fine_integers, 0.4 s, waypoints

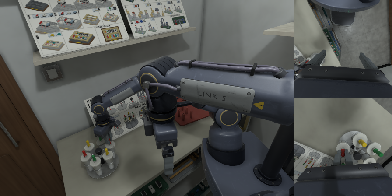R 610 -288 140, 1 -1 -100, 48 87 0, 11. L 377 24 376, 0 0 -100, 0 100 0, 110. Base. Camera 424 317 727, -5 -86 -51, -99 11 -9
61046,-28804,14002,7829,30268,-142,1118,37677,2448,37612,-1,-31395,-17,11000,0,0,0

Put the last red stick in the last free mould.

61057,-28801,13998,7832,30253,-150,2688,37671,2439,37621,-1,-31405,-10,11000,0,-17,11
